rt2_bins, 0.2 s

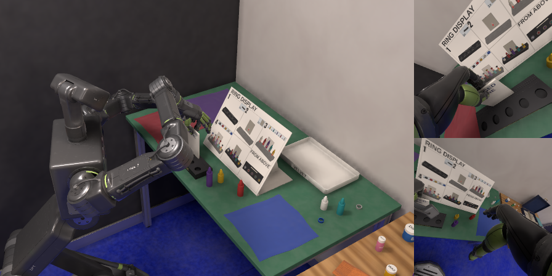R 423 61 333, 0 0 -100, 100 0 0, 96, tips 15 -12 123, 21 106 124, 4 106 125, -13 107 122, -28 104 102. L 474 306 145, 5 7 -100, -96 -29 -6, 0, tips 17 -41 124, 20 -56 126, 3 -56 126, -10 -38 59, -21 -38 54. Base. Camera 171 -1358 1347, 17 79 -59, 98 -21 1

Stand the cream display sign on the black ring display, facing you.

0 128 128 128 128 128 128 0 128 128 128 128 128 128 128 128 128 128 128 128 128 128 128 128 128 126 128 128 128 255 128 128 128 128 128 128 128 128 128 128 128 128 128 128 128 128 128 128
